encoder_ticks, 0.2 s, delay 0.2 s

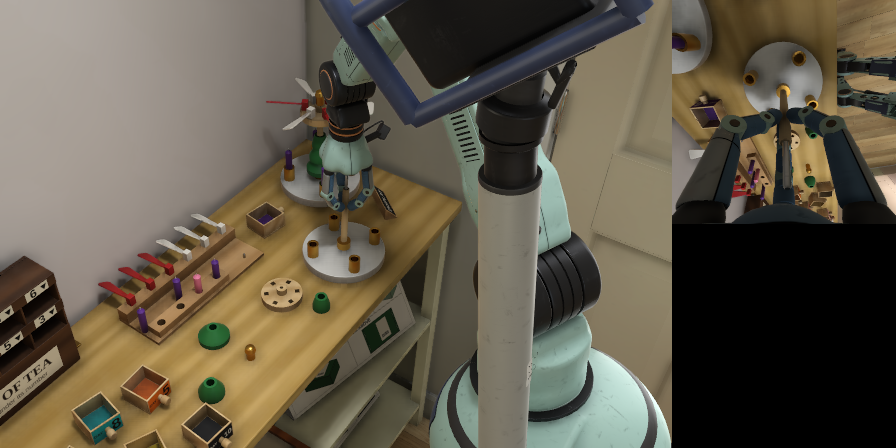R joints 27 24 111 6 39 -167, 391 -208 913, -1 1 -100, -71 71 1, 6, tips 0 -11 146, 11 6 146, -9 5 146. Torso joints 271. Base. Camera -197 725 1815, 41 -63 -65, -83 -55 1
2357,2325,3306,2118,2488,150,6,0,-11,146,11,6,146,-9,5,146,271,0,0,2048

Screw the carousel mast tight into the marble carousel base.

2356,2331,3306,2118,2482,150,4,0,4,137,-10,-7,131,12,-5,131,271,0,0,2048
